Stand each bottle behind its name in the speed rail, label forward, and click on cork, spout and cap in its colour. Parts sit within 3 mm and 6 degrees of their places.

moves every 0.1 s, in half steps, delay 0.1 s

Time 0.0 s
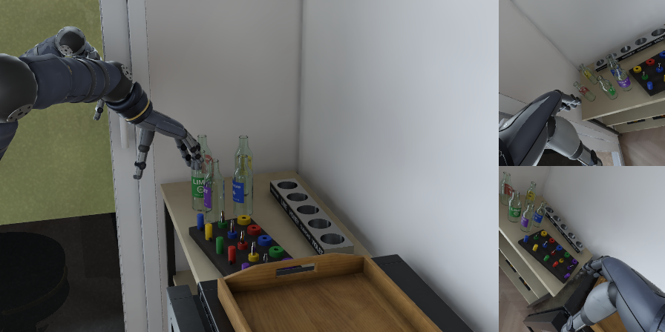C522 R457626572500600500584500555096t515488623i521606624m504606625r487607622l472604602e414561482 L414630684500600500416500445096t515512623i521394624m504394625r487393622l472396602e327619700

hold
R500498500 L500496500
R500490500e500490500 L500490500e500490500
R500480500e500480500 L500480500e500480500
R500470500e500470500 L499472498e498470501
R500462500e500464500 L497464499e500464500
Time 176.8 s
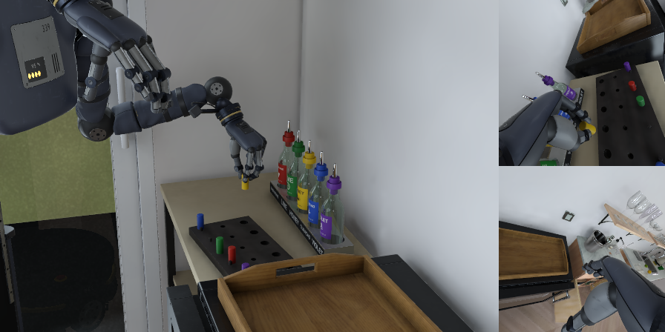C522 R458563479500600500593500464096t515488623i521606624m504606625r487607622l472604602e360498461 L499660650500600500422500563007t515467625i525446626m506444625r490459557l478459551e404630660

L576440540500472500500
L578440540502472499500i496513495r500498499
L578440540502472499500
L578442540500472500500e580480506
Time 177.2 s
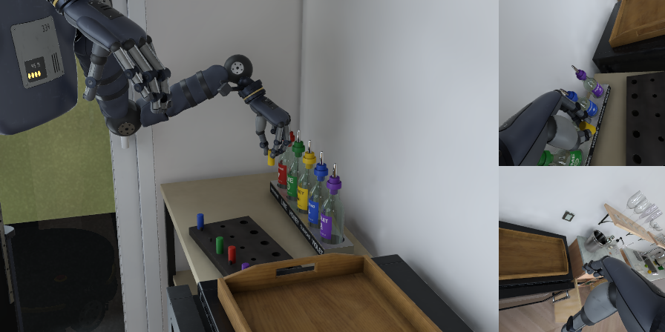C522 R458563479500600500593500464096t515488623i521606624m504606625r487607622l472604602e360498461 L516647659499600500410499544007t515467625i525446626m506444625r490457556l478458551e421628663

L577444542500470500500
L576450540500472500500
L571456538501476497500
L554476529501482497500
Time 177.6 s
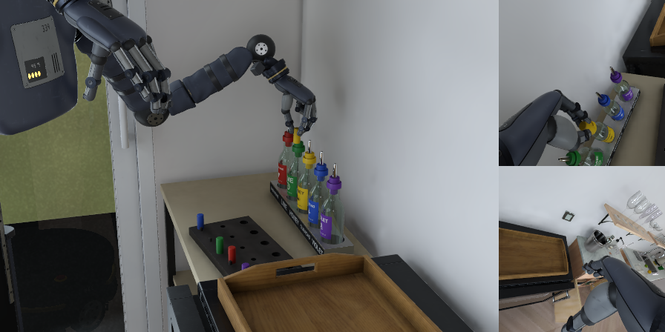C522 R458563479500600500593500464096t515488623i521606624m504606625r487607622l472604602e360498461 L532636668499600500403499525007t515467625i524446626m506444625r490457556l478458551e438622665

L533494519502488499500
L515502508
L505500503
hold
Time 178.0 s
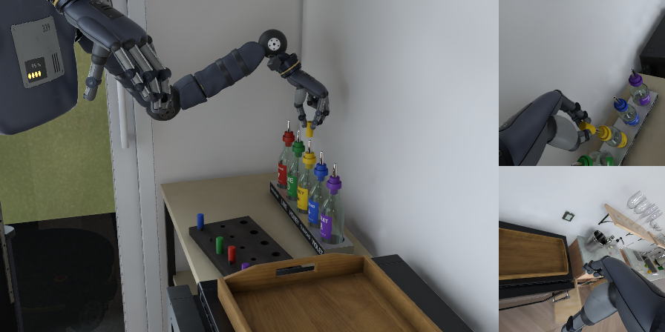C522 R458563479500600500593500464096t515488623i521606624m504606625r487607622l472604602e360498461 L538634671499600500402499518007t515467625i524446626m506444625r490457556l478458551e445618665

hold
L499508498499500498500
L501514497499500496500
L501518497
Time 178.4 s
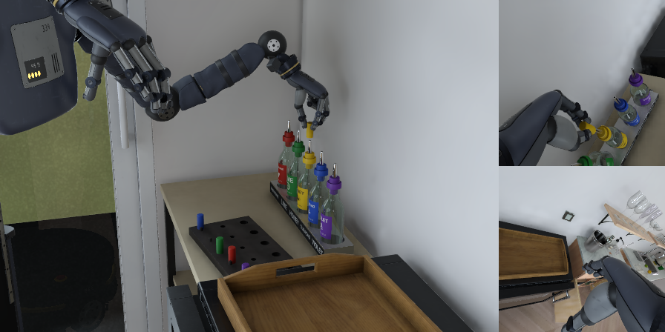C522 R458563479500600500593500464096t515488623i521606624m504606625r487607622l472604602e360498461 L539635671500600500402500518007t515467625i524446626m506444625r490457556l478458551e445619665

L500516500
L500514500
L500512500
L500516500t504478492i496514494
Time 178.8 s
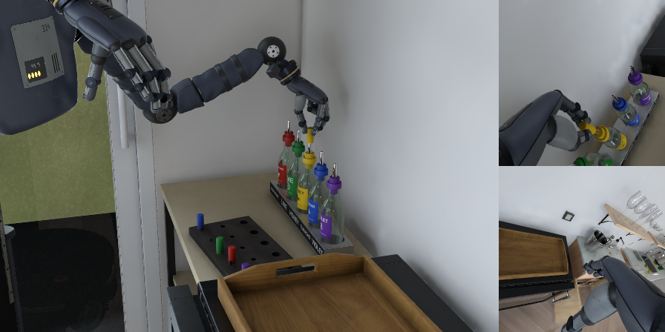C522 R457563479500600500593500464096t515488623i521606624m504606625r487607622l472604602e360498461 L539638671501600500402501518007t515467625i524446626m506444625r490457556l478458551e443620664

L500522500
L498524501
L498522501
L500522500
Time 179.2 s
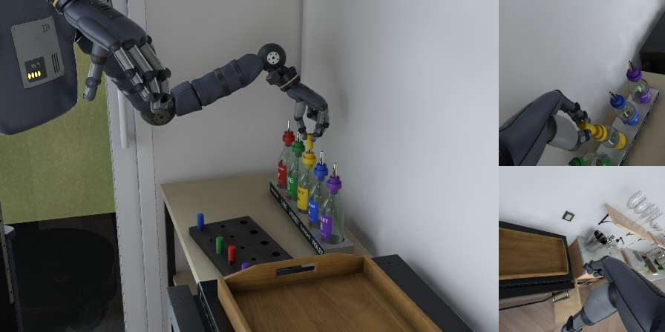C522 R458563479500600500593500464096t515488623i521606624m504606625r487607622l472604602e360498461 L539643671501600500402501518007t515467625i523445626m506444625r490457556l478458551e442621664

L500522500498500501500
L500518500
L500522500
L500526500499500504500
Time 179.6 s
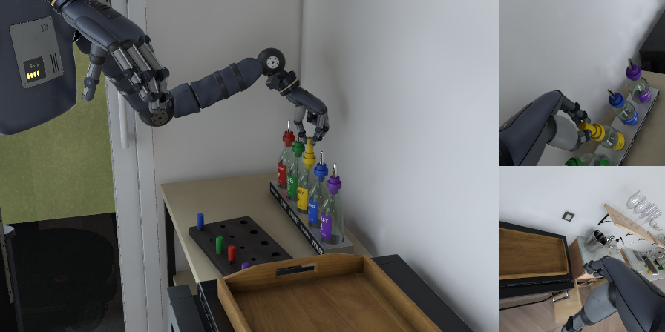C522 R457563479500600500593500464096t515488623i521606624m504606625r487607622l472604602e360498461 L539645671502600499402502518007t515467625i523446626m506444625r490457556l478458551e442622663

L500530500
hold
Lt502476491i498512495
hold
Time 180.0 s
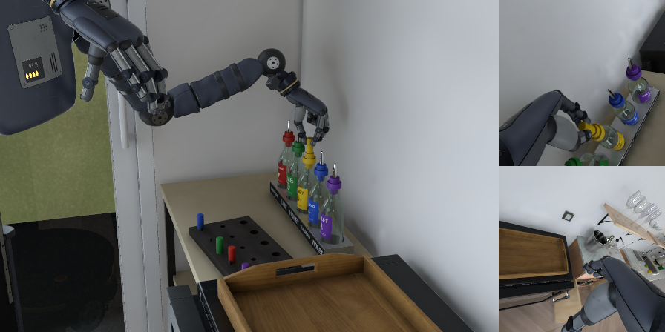C522 R457563479500600500593500464096t515488623i521606624m504606625r487607622l472604602e360498461 L539645671501600499402502518007t515467625i523446626m506445624r490457556l478458551e442621663

hold
L500520500t503472489i496514494m500511495
L499512498501502502500t503471488i496515494m499512494
L499506498
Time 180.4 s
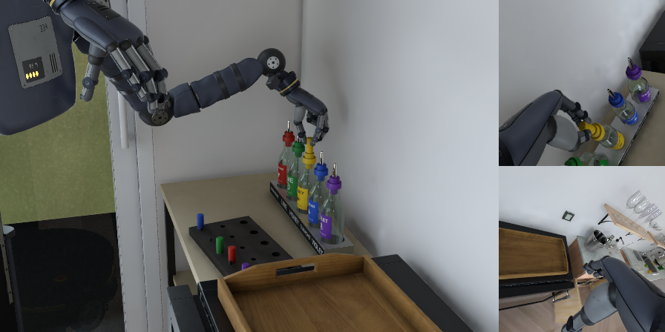C522 R457563479500600500593500464096t515488623i521606624m504606625r487607622l472604602e360498461 L539645671501600499402501518007t515467625i525446626m506444625r490457556l478458551e442621663

L499504498t502477492i496511495m499510495
L500502500t501493498i497503499m501503499
Lt501501500i500498500m502499500
L500502500t501502500i500498500m501498500
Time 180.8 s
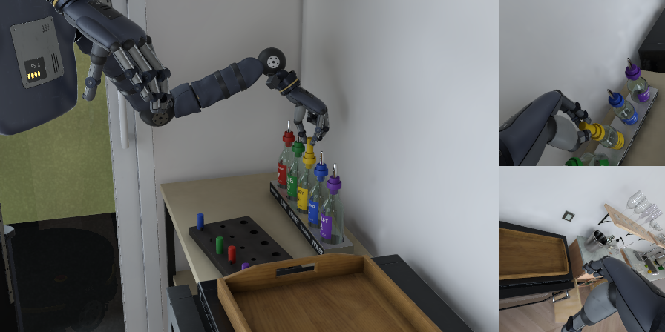C522 R457563479500600500593500464096t515488623i521606624m504606625r487607622l472604602e360498461 L539645671501600500402501519008t514467625i525446626m505444625r490457556l478458551e442621663

L500498500t500503500i500497500m501496500
L500486500t500504500i500496500m500495500
L502472499t500509499i500486499m500488500r500502504l500501504
L510470499t500505500i500484499m500488500l500501503
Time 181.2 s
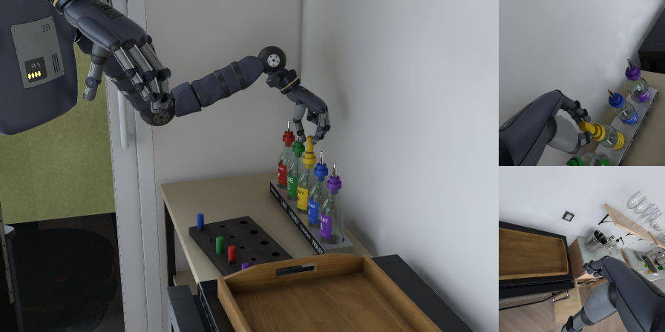C522 R458563479500600500593500464096t515488623i521606624m504606625r487607622l472604602e360498461 L539643671501600500402501519016t515472625i525442626m506439625r490457556l478458551e442621664

L520478498t500502500i498488499m500494500r500502507l501502506
L524490496i499498500r500501504l500501503
L524498496r500500504
L516506499i500503500r500500502l500500502
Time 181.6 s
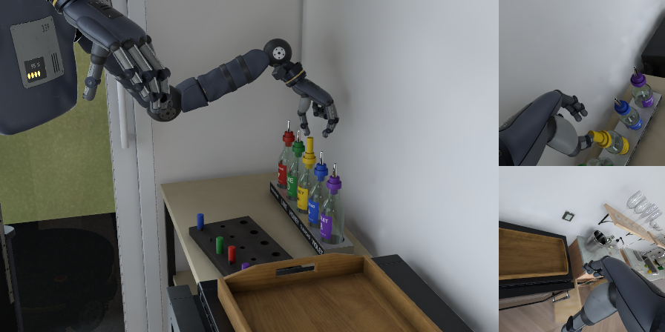C522 R457563479500600500593500464096t515488623i521606624m504606625r487607622l472604602e360498461 L543639670500600500402500519030t515475625i524429625m506431625r490459562l478460556e446619664

L506508500r500500502
L498508501r500500502
L496510501l500500502
L497520503r500501501
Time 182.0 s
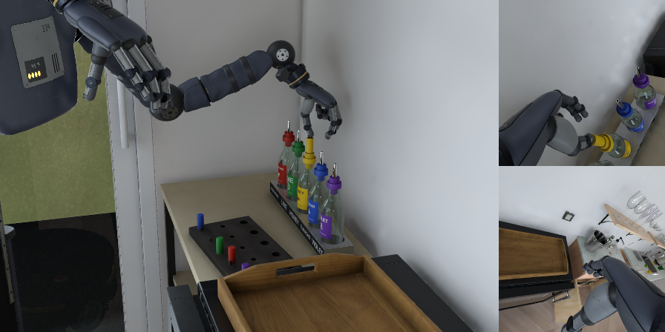C522 R457563479500600500593500464096t515488623i521606624m504606625r487607622l472604602e360498461 L544640670501600500402501519028t515475624i524431625m506431625r490459565l478460558e447618664

L497532503l501500501
L496542506498500501500e490514489
L496548506
L499550504t498505501
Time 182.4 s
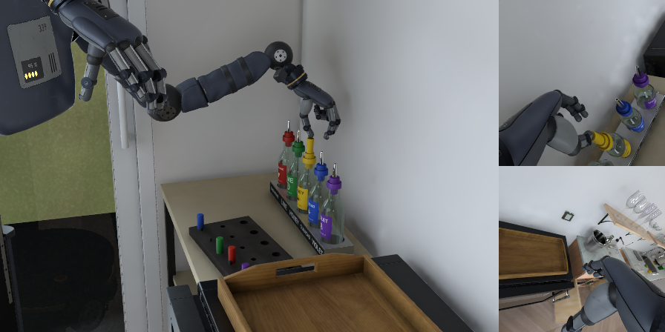C522 R456563478500600500593500464096t515488623i521606624m504606625r487607622l472604602e360498461 L543641671502600499402502518024t517470623i524431625m506431625r490460566l479460559e447618663

Lt498507502
hold
L503546503t497509503
L503544501t496510503
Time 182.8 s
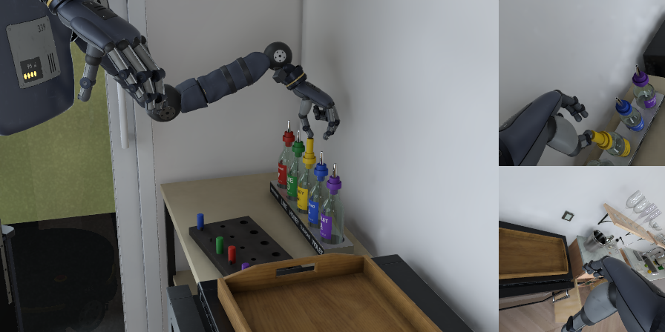C522 R456563478500600500593500465096t515488623i521606624m504606625r487607622l472604602e360498461 L543641671502600499402502518024t517470622i524431625m506431625r490460566l479460559e447619663

L504530499t496511503
L506516498501500502500t495511503
L506504498t497511503
L501494497t497511502i500499500
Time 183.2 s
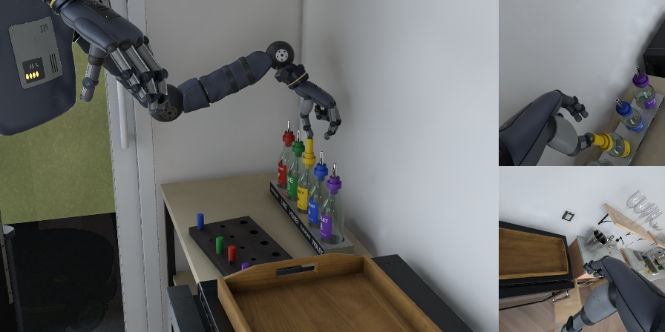C522 R457563479500600500593500464096t515488623i521606624m504606625r487607622l472604602e360499461 L544640670500600499402501518029t514475625i524431625m506431625r490460566l479460559e448618663

L499478498
L497458499t500502500
L497428499t502494499
L499410498t503493498
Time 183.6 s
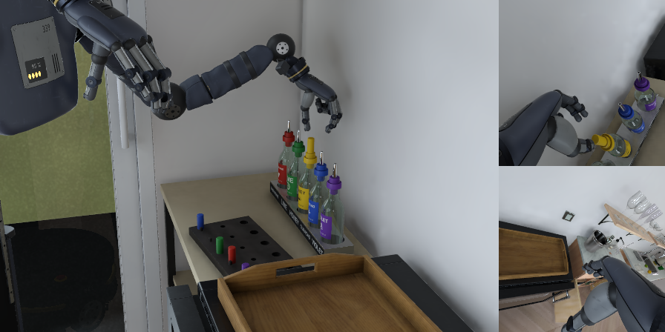C522 R458563479500600500593500464096t515488623i521606624m504606625r487607622l472604602e360499461 L544634670501600499402501518038t512483626i524430625m506431625r490460566l479460559e449617664

L500400500t502494498
L501404502501500502500t501497499
L501422502
L500444500m500499500
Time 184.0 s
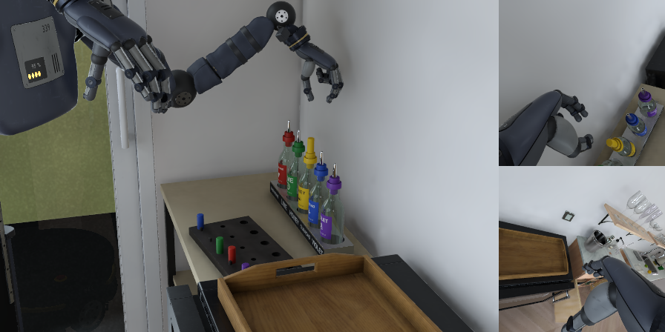C522 R458563479500600500593500464096t515488623i521606624m504606625r487607622l472604602e360498461 L544614670500600500402500518031t515476624i524430625m506431625r490460566l479460559e455610667

L497472499
hold
hold
hold
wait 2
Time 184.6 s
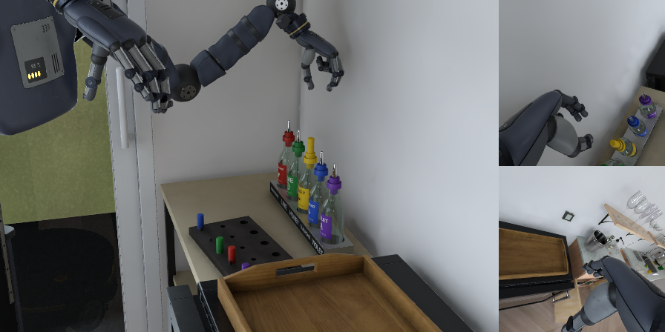C522 R458563479500600500593500464096t515488623i521606624m504606625r487607622l472604602e360498461 L544609670500600500402500518031t515476624i524430625m506430625r490460566l479460559e458607669

L499508496501498502500
L491530484504492507500
L479562467508486512500
L466590448512478517500
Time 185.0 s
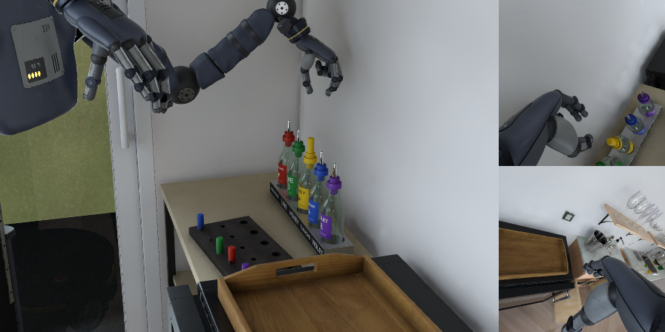C522 R457563479500600500593500464096t515488623i521606624m504606625r487607622l472604602e360498461 L542613668497600502401497514031t515476624i524430625m506430625r490460566l479460559e457608668

L451610434514470518500
L430622422518466515500
L410624411516462512500e416566460
L395614404514460504500e401562461
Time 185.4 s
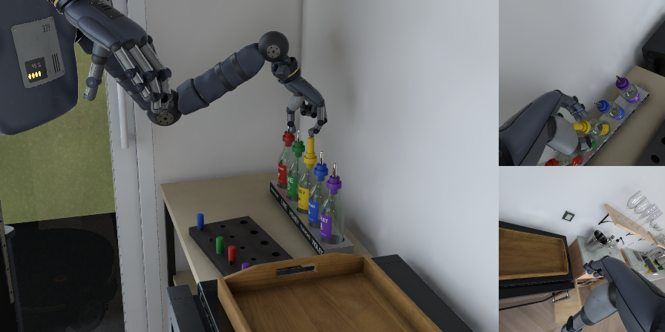C522 R458563479500600500593500464096t515488623i521606624m504606625r487607622l472604602e360498461 L530637654484598510402485491031t515476624i524430625m506430625r490460566l479460559e446620661

L382598402511460494500e390556458
L377576405505460488500e383546456
L377552414499460484500e383532458
L385530424494460481500e391520462
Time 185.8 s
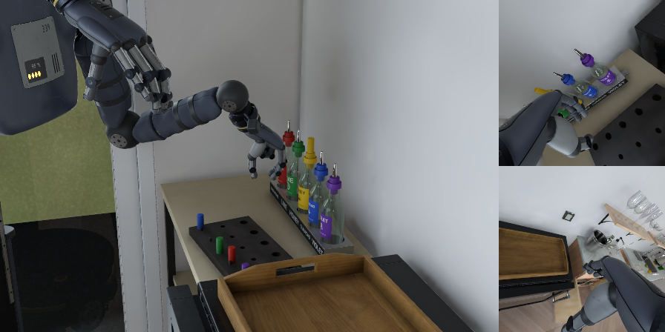C522 R458563479500600500593500464096t515488623i521606624m504606625r487607622l472604602e360498461 L505656634486598511408491462031t515476624i524430625m506430625r490460566l479460559e423632652

L400512438490464482500e403510466
L419498453491470484500e421504471
L441494467491476486500e440500477
L462494481493484492500e462498485
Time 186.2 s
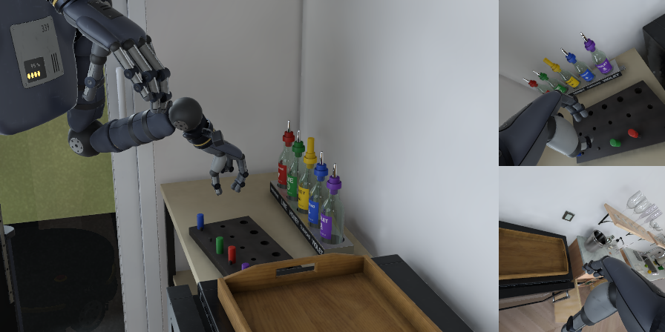C522 R457563479500600500593500464096t515488623i521606624m504606625r487607622l472604602e360498461 L485658621498600503419500441031t515476624i524430625m506430625r490460566l479460559e402635645

L483498493497492497500
hold
hold
hold
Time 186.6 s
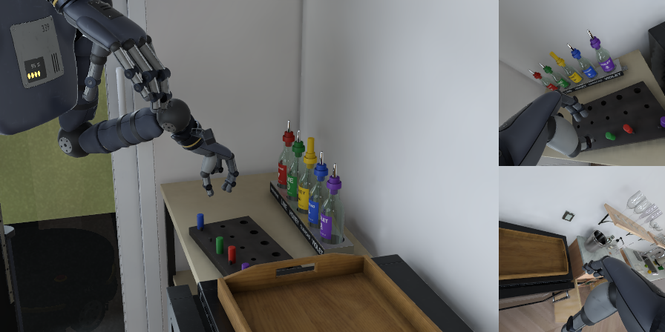C522 R457563479500600500593500464096t515488623i521606624m504606625r487607622l472604602e360498461 L482657619500600500423501436031t515476624i524430625m506430625r490460566l479460559e396635643

L500502500
L500514500e506498517
L500530500498500501500e509494533
L501554502e499492528
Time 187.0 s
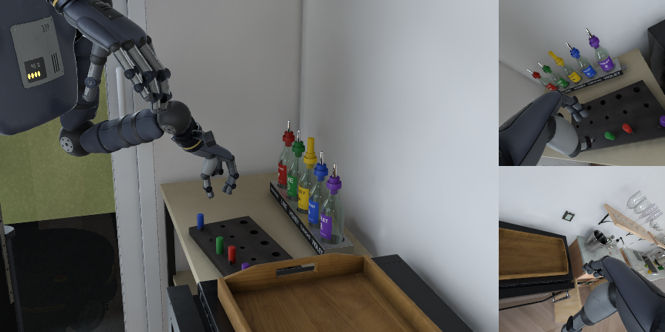C522 R457563479500600500593500464096t515488623i521606624m504606625r487607622l472604602e360498461 L482659619500600500423500437031t515476624i524430625m506430625r490460566l479460559e397634645

L501572502e487494513
L500580500e485496505
L500576500e495494512
L498562501e502496512
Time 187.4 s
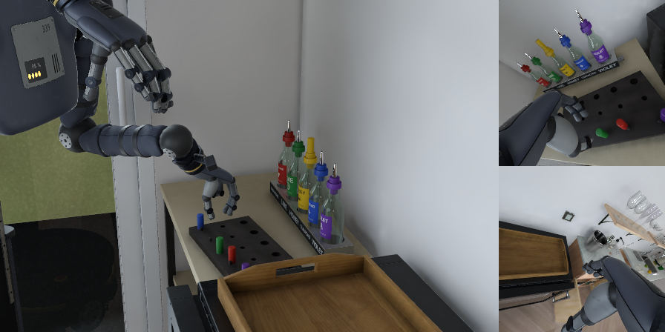C522 R458563479500600500593500464096t515488623i521606624m504606625r487607622l472604602e360499461 L482674619500600500423499436031t515476624i524430625m506430625r490460566l479460559e395633648

L498542501e500498506
L500522500
hold
hold
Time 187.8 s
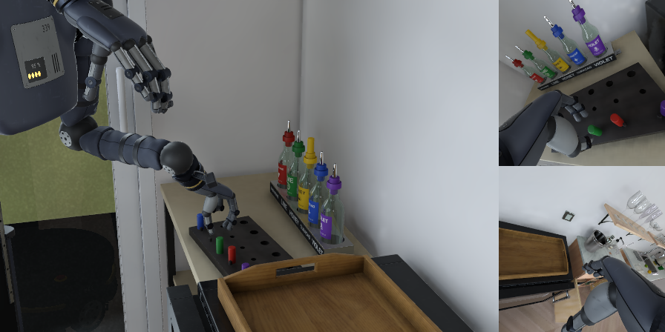C522 R458563479500600500593500464096t515488623i521606624m504606625r487607622l472604602e360498461 L482682619500600500423500437031t515476624i524430625m506430625r490460566l479460559e395633650

hold
hold
L500508500
L498518501
L498528501
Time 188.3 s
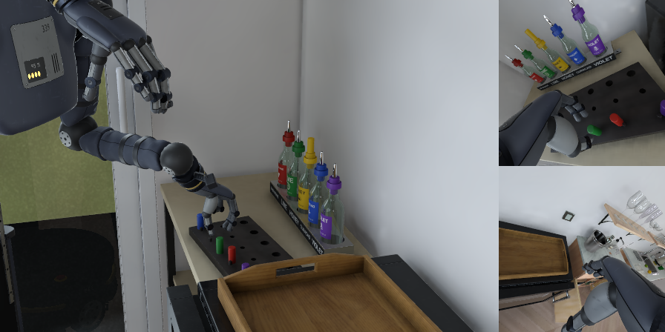C522 R457563479500600500593500464096t515488623i521606624m504606625r487607622l472604602e360498461 L482683619500600499423500436031t515476624i524430625m506430625r490460566l479460559e395633650

L498532501t500497500i500503500m500503500
L500528500502500499500t500496500i500504500m500504500
L500520500t500496500i500504500m500504500
L502510499t500496500i500504500m500504500
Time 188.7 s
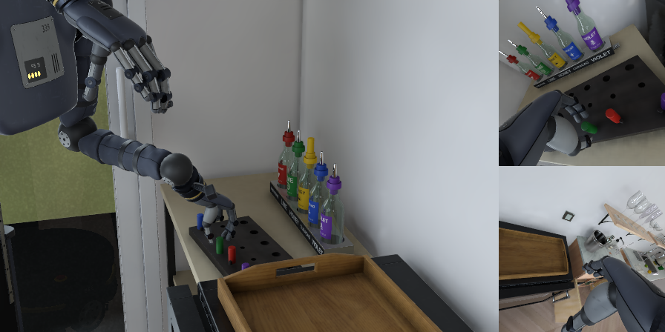C522 R457563479500600500593500464096t515488623i521606624m504606625r487607622l472604602e360498461 L482689619500600500423500436025t515473624i524433625m506433625r490460566l479460559e395633649

L500504500t500497500i500504500m500504500
Lt500497500i500504500m500504500
Lt500497500i500504500m500504500
L500500500t500497500i500504500m500504500
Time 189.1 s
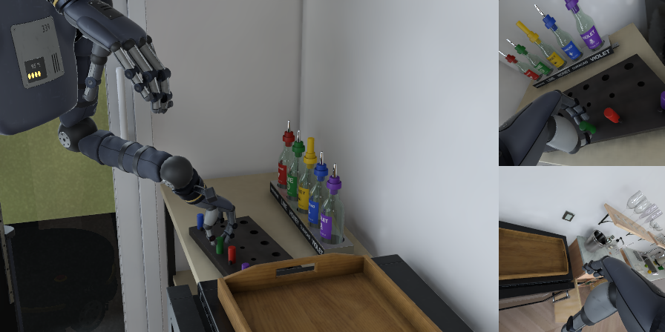C522 R458563479500600500593500464096t515488623i521606624m504606625r487607622l472604602e360498461 L482690619500600500423500437017t515469624i524438625m506438625r490460566l479460559e395633649

Lt500496500i500505500m500504500
Lt500496500i500505500m500505500
Lt500501500i500505500m500499500
Lt501493498i499503499m500503499
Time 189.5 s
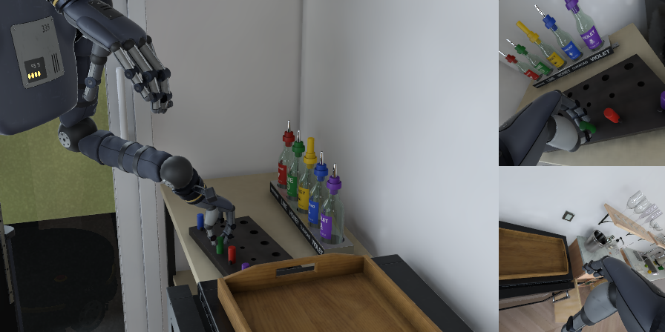C522 R457563479500600500593500464096t515488623i521606624m504606625r487607622l472604602e360498461 L482690619500600500423500437011t515468625i524442626m506441626r490460566l479460559e395633649

Lt502484495i498505498m499506497r500500497l500500497
Lt502483495
Lt502488496m500505498r500500497
L500498500t502487496i499507497m500506497r500500497l501500498
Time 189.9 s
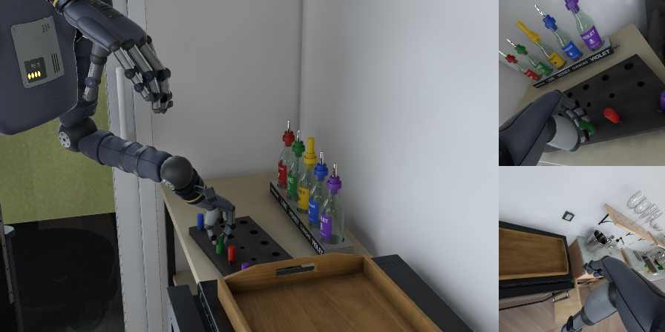C522 R457563479500600500593500464096t515488623i521606624m504606625r487607622l472604602e360498461 L482690619500600500423500437008t515465624i524442626m506442625r490460563l479460557e395633649

L501484502r500500497l501499498
L504464505500498500500l500499498
L516444522500496500500i498507497r500500497l500500498e513498515
L528432541500492500500t501486495m500506497l500500498e524498522
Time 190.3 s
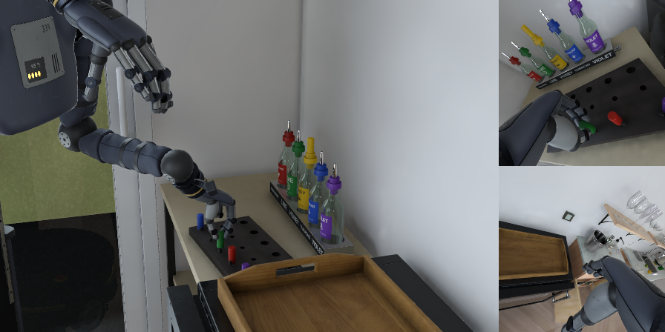C522 R457563479500600500593500464096t515488623i521606624m504606625r487607622l472604602e360498461 L482685620500600500423500436008t515465624i524443625m506442625r491460560l479460554e395633649

L539430557501490502500r500499497l500500498e533496523
L547434567501490502500t502485495i498508497l500499498e537496524
L551440572500490500500m500507497e542494526
L552444576500490500500r499499499l500499499e545494528
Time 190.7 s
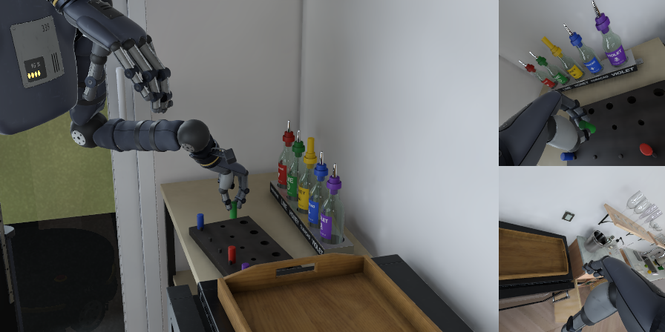C522 R458563479500600500593500464096t515488623i521606624m504606625r487607622l472604602e360498461 L491671633500600500428500431008t515465624i524442625m506442625r491459557l479459552e401632654

L554446575500490500500t502484495e548492526
L554448577500490500500t502484494m499508496r499498499e550490526
L554448577502490499500i498509497e552488525
L554450577502490499500t502483494e552486525
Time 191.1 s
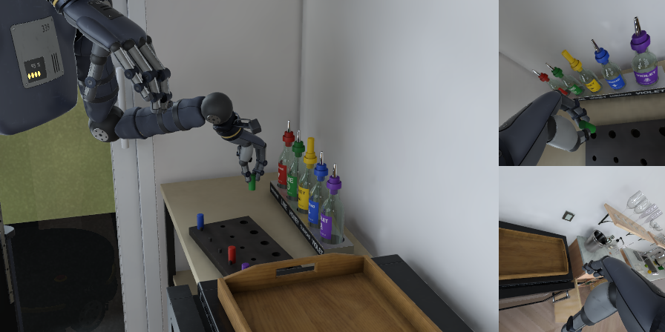C522 R457563479500600500593500464096t515488623i521606624m504606625r487607622l472604602e360498461 L502659649499600500433500426008t515465624i523442625m506442625r490458556l478458551e411630659

L554450577500490500500e554482524
L553450578500490500500i499510496e556478524
L553448578500490500500t502483493m500509496e556476524
L553448578502490499500t502482493e558474523
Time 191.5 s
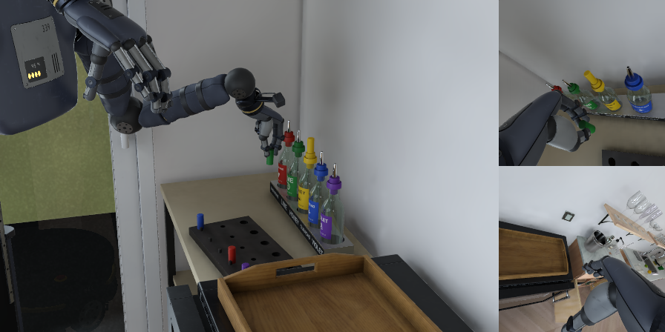C522 R458563479500600500593500464096t515488623i521606624m504606625r487607622l472604602e360498461 L514649665499600500439500421008t514465624i524442625m505442625r490458556l478458551e423627665

L554450577502490499500e558470523
L554452577500490500500e558466523
L554454575499490498500e555464522
L550460570501490497500e550464517
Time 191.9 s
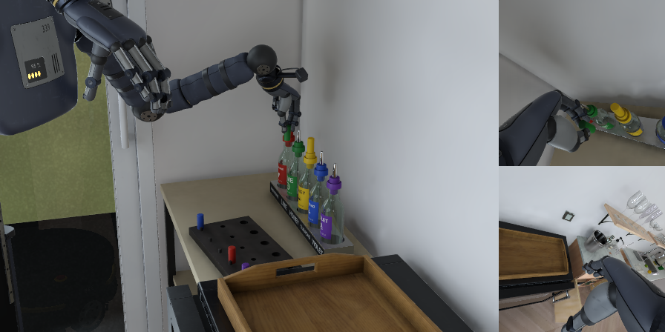C522 R458563479500600500593500464096t515488623i521606624m504606625r487607622l472604602e360499461 L526638682499600500445499417007t514465623i524443625m505442625r490458556l478458551e436620669

L537474555502492499500
L525488538
L513498519
hold
